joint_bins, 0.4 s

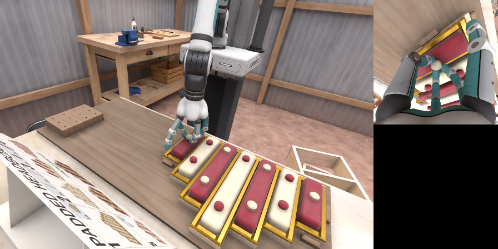R joints -22 35 117 0 28 -69, 486 171 82, 0 0 -100, 0 100 0, 20, tips 0 -18 146, 89 -29 145, 11 15 146, -10 14 145, -89 -29 145. Torso joints 718. Base. Camera 961 424 474, -73 -41 -54, -54 84 9

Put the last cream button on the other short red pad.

128 130 128 128 126 128 33 128 123 130 128 128 128 131 133 130 126 131 129 128 128 128 128 128 128 128
